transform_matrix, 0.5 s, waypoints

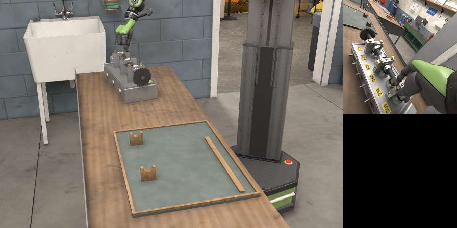R 385 -616 1018, 1 0 -100, 95 -31 0, 0, tips 6 40 125, 24 55 125, 7 45 70, -11 41 61. Base. Camera 2096 212 1562, -85 -30 -43, -33 94 -1
matrix: 0.306 0.952 0.006 0.385 0.952 -0.306 0.001 -0.616 0.003 0.005 -1.000 1.018; gripper: 0.000; thumb: 0.006 0.040 0.125; index: 0.024 0.055 0.125; middle: 0.007 0.045 0.070; ring: -0.011 0.041 0.061
base: 0.000 0.000 0.000

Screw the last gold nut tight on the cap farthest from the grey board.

matrix: 0.306 0.952 0.006 0.386 0.952 -0.306 0.001 -0.616 0.003 0.005 -1.000 1.018; thumb: 0.017 0.045 0.123; index: 0.019 0.051 0.123; middle: 0.007 0.045 0.069; ring: -0.011 0.042 0.061
